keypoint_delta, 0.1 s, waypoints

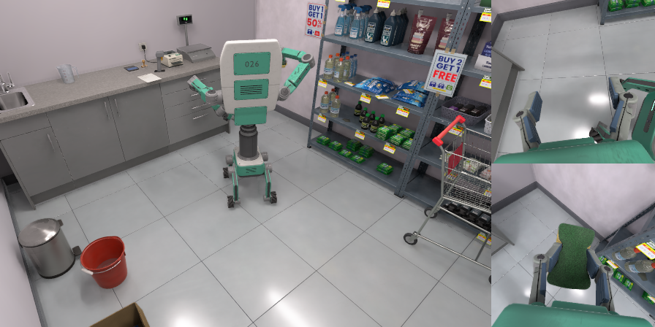R 354 947 3041, 23 71 67, 95 0 -32, 39. L -124 1390 2718, 50 67 55, 74 0 -67, 102. Base. Camera 1955, 0 57 82, 100 0 0

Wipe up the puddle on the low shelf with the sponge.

R501500499504500500496500503 L500500499501499502501499501 B510415444
